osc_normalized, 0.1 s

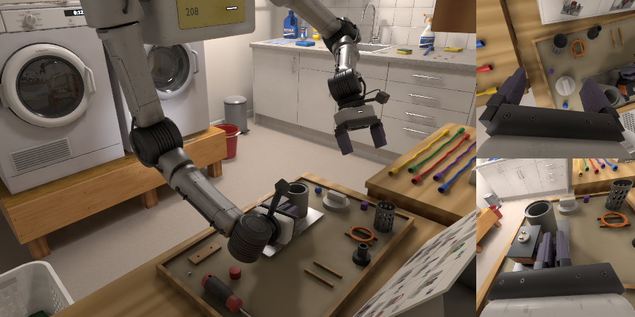R 339 -17 83, -15 97 -21, 99 15 -1, 8. L 388 231 192, 54 -25 -80, -42 -91 0, 94. Base. Camera 761 -579 570, -65 62 -43, 70 71 -4

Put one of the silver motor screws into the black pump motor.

[0.000, 0.000, 0.000, 0.000, 0.000, 0.000, 0.62, 0.000, 0.000, 0.000, 0.000, 0.000, 0.000, -1.00, 0.000, 0.000, 0.000]
